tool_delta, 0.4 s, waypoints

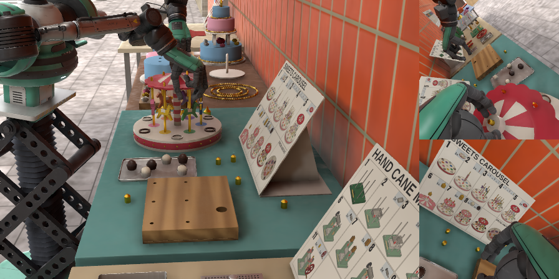R -53 370 1268, 0 100 0, 100 0 -1, 21, tips 13 20 124, 21 55 126, 7 57 125, -10 40 66, -22 39 59. L -115 356 1584, 2 100 -1, -8 1 100, 26, tips 14 -26 125, 23 -65 126, 6 -67 126, -11 -43 56, -22 -42 51. Base. Camera 573, 0 37 93, 100 1 0

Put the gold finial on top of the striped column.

R478514513499500500499t500500500i500500500m500500500r500500500l500500500 L475540474500500496526t501512500i500485500m500487499r500503506l500501506
